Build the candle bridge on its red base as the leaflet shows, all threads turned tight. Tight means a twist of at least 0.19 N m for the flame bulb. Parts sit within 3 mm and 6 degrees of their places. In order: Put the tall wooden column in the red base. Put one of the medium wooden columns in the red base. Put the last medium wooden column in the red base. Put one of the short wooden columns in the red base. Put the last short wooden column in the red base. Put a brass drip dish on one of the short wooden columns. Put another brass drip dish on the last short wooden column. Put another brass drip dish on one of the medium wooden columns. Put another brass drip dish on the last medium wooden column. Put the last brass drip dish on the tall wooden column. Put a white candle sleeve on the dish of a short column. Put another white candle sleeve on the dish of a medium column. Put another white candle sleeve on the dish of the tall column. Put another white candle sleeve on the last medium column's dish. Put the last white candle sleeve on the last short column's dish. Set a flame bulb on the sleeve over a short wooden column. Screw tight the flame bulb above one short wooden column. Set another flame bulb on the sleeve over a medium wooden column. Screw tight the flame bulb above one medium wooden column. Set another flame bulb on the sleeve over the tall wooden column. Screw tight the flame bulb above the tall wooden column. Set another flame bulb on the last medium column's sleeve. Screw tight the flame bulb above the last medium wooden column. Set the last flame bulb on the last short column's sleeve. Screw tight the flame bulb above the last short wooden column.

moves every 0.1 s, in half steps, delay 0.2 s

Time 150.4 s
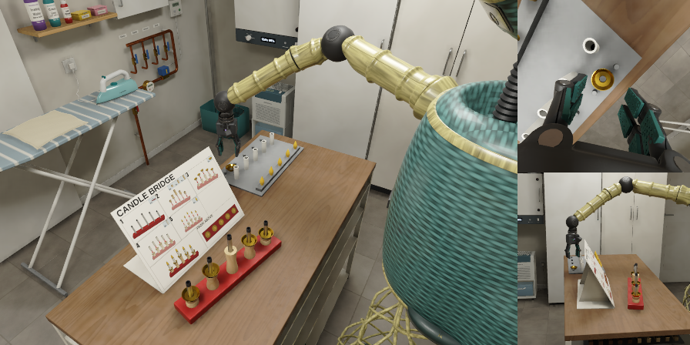C536 R469707574501600500401501517062e569588551

R502514494500496500500
R505530490500492500500
R505546490500492500500
R502554494e490534499
R502562496500498500500e490542499
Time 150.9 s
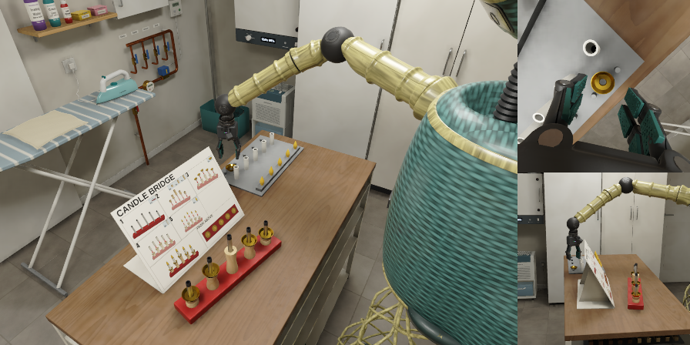C536 R469712572500600500401500513062e568591551

R500560500e486542497
R500550500e488536497
R500534498
R500516498
hold
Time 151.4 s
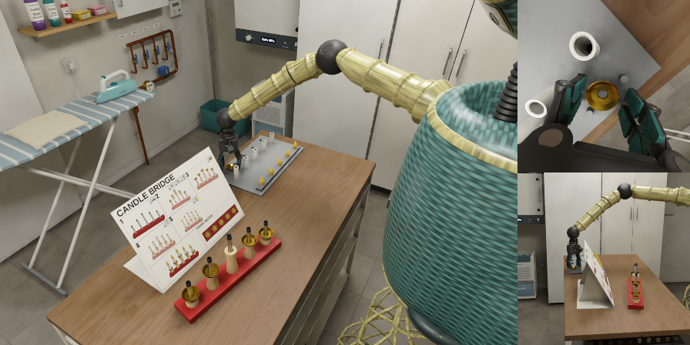C536 R469727572501600500401501512062e565600550

hold
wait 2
R500498498500500500460
R500498498500500500460
R500500498500500500460
R500500500500500500460
